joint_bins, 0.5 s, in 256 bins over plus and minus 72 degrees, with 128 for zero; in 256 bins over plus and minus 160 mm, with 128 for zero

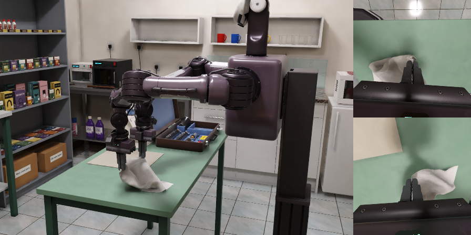R joints 93 21 -113 77 -66 9 59, 548 -99 106, 0 7 -100, -100 4 0, 2. L joints 91 16 -110 72 -68 10 54, 555 71 109, 0 -7 -100, 100 -4 0, 2. Torso joints 802. Base. Camera -143 1285 650, 35 -91 -23, -93 -36 2

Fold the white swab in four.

148 134 128 155 118 134 145 0 150 137 124 159 122 134 147 0 126 128 128 128
